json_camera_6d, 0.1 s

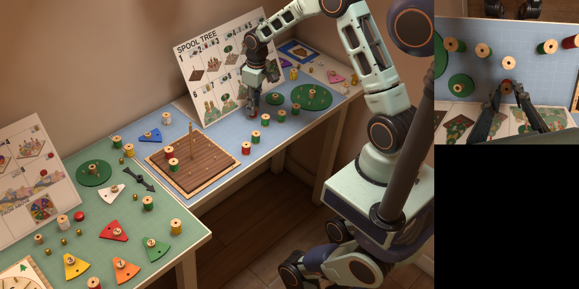R 130 -135 1676, 1 72 70, -50 61 -62, 29. Base. Camera 1125, 0 -71 -70
{"arm": {"position": [0.130, -0.135, 1.676], "rotation": [0.865, 0.345, -0.366, -0.502, 0.605, -0.617], "gripper": 0.029}, "base": [0.000, 0.000, 0.000]}

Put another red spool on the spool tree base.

{"arm": {"position": [0.129, -0.144, 1.665], "rotation": [0.865, 0.345, -0.365, -0.502, 0.605, -0.617], "gripper": 0.022}, "base": [0.000, 0.000, 0.000]}
